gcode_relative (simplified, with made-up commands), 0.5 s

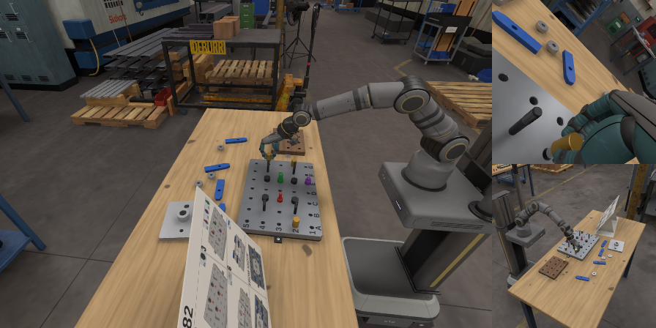R 651 -23 66, 0 0 -100, 98 -20 0, 13, tips 13 26 104, 18 51 105, 3 52 105. Base. Camera 656 762 633, 9 -79 -61, -99 -10 -1

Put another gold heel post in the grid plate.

G91 G1 X0.2 Y0.6 Z-6.2 A0.0 B0.0 C0.0 S0.1
